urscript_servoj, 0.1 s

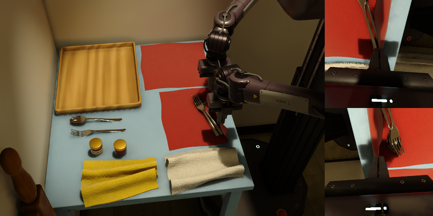R joints -16 21 -37 102 -23 -75 -26, 250 -82 73, 0 0 -100, 100 0 0, 2. L joints -10 23 -42 99 -33 -73 -11, 250 73 64, 0 0 -100, -100 0 0, 2. Torso joints 944. Base. Camera 546 841 1039, -8 -65 -75, -99 12 0
servoj([-0.2830, 0.3666, -0.6471, 1.7806, -0.4088, -1.3093, -0.4481]) # right
rq_move(251) # right
servoj([-0.1733, 0.4007, -0.7415, 1.7222, -0.5837, -1.2656, -0.1965]) # left
rq_move(251) # left
set_torso([0.944])
set_base([0.000, 0.000, 0.0000])

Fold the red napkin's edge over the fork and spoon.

servoj([-0.2482, 0.3844, -0.6575, 1.7710, -0.5325, -1.2998, -0.3159]) # right
rq_move(247) # right
servoj([-0.1753, 0.3986, -0.7377, 1.7225, -0.5859, -1.2676, -0.1980]) # left
rq_move(248) # left
set_base([0.000, 0.000, -0.0001])
